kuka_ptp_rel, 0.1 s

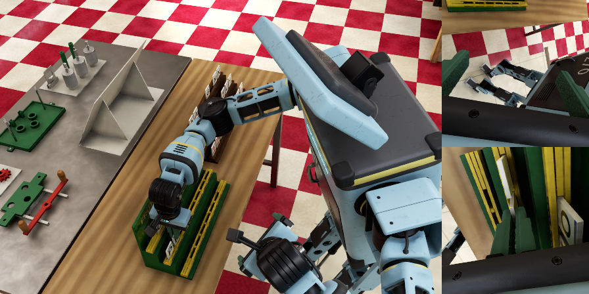R joints 87 10 -82 71 -107 89 -2, 525 -28 113, 0 0 -100, 89 -46 0, 4. L joints 94 76 -51 129 -50 75 -170, 320 211 413, 3 -70 -71, -74 -49 46, 110. Torso joints 488. Base. Camera 448 701 1253, -7 -68 -73, -99 16 -4

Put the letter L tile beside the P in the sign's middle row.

R: GRIP(18.9)
